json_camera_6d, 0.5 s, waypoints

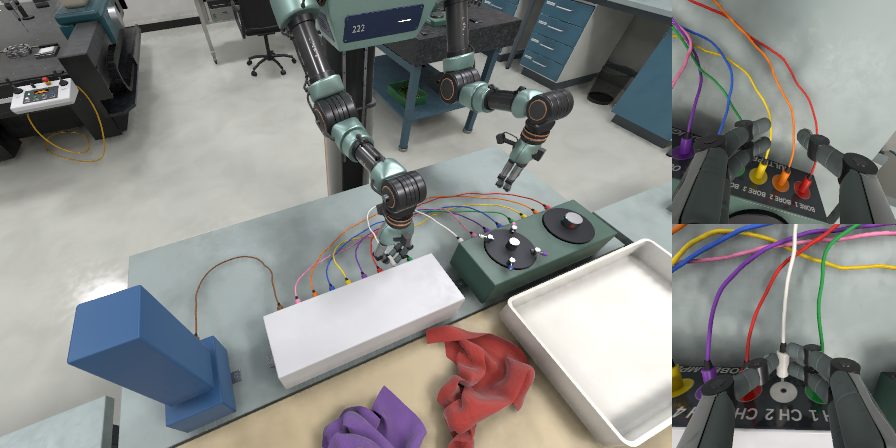R 144 87 789, 3 65 76, 89 -36 27, 6, tips 0 -13 145, 12 10 146, -12 10 146. L 510 -125 890, 3 65 76, 75 -52 41, 28, tips 0 23 145, 12 -22 147, -12 -22 146. Base. Camera 1571, -3 -65 -76
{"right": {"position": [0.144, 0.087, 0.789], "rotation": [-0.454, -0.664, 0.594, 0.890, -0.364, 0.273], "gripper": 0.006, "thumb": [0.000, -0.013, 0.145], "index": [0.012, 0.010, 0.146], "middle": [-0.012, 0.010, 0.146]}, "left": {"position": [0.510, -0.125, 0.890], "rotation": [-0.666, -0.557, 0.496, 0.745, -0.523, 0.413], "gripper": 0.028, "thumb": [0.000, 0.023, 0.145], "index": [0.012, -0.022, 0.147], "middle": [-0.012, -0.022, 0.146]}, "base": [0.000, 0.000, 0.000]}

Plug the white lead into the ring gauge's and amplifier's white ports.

{"right": {"position": [0.151, 0.094, 0.783], "rotation": [-0.446, -0.666, 0.598, 0.894, -0.358, 0.268], "gripper": 0.000, "thumb": [0.000, 0.004, 0.137], "index": [0.012, -0.006, 0.138], "middle": [-0.012, -0.004, 0.139]}, "left": {"position": [0.510, -0.124, 0.891], "rotation": [-0.667, -0.558, 0.493, 0.744, -0.525, 0.413], "gripper": 0.028, "thumb": [0.000, 0.023, 0.145], "index": [0.012, -0.022, 0.147], "middle": [-0.012, -0.021, 0.146]}, "base": [0.000, 0.000, 0.000]}
